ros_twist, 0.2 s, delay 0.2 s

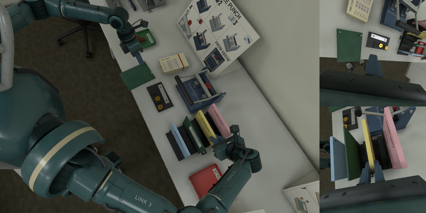R 435 -498 924, 27 53 -81, 89 -45 0, 11. L 498 -53 987, 3 -43 -90, -43 -82 38, 0. Base. Camera 113 -405 1745, 33 19 -93, 61 -79 5

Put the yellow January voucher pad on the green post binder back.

right_twist: {linear: {x: 0.000, y: 0.001, z: 0.109}, angular: {x: 0.00, y: 0.00, z: 0.00}}
right_gripper: {position: 0.000}
left_twist: {linear: {x: 0.000, y: 0.000, z: 0.000}, angular: {x: 0.00, y: 0.00, z: 0.00}}
left_gripper: {position: 0.000}
cmd_vel: {linear: {x: 0.000, y: 0.000}, angular: {z: 0.00}}
